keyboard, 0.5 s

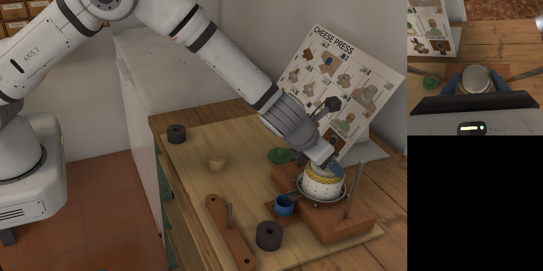R 277 549 660, 59 76 28, 43 0 -90, 71. Camera 694, -1 58 81, 100 1 0

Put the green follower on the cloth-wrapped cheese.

> a2 r15 x31
